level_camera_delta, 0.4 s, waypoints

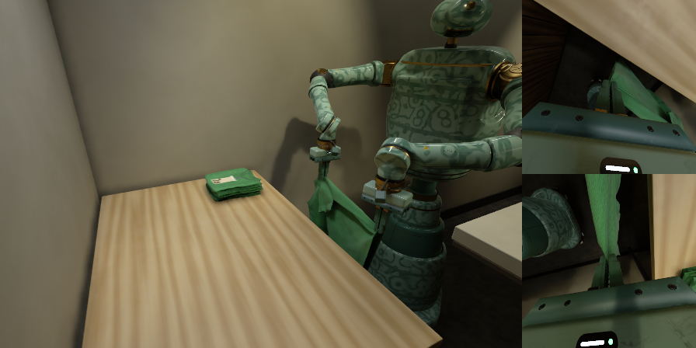R 245 452 1006, 0 100 -1, -93 -1 -37, 4. L 327 443 644, 0 100 0, -67 0 75, 2. Base. Camera 560, 0 40 92, 100 0 0

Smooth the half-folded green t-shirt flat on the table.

R504527503500500500496 L499533500500500500498
